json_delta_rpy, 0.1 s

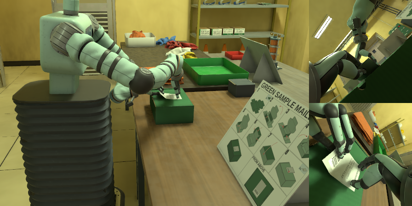R 501 10 98, 19 1 -98, 13 99 3, 40, tips 13 13 104, 18 66 105, 4 66 105. L 425 8 105, 88 6 -48, -48 -4 -88, 0, tips 12 -36 103, 17 -42 105, 4 -43 105. Base. Camera 298 -1347 564, 6 93 -35, 100 -7 0

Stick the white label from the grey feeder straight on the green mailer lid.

{"right": {"position": {"x": -0.9, "y": -0.2, "z": -0.9}, "grip": 0.49}, "left": {"position": {"x": -0.2, "y": 0.3, "z": 0.9}, "thumb": {"thumb_x": -1.7, "thumb_y": 13.2, "thumb_z": 6.1}, "index": {"index_x": 1.0, "index_y": -12.9, "index_z": 8.0}, "middle": {"middle_x": -1.0, "middle_y": -5.8, "middle_z": 3.9}}}
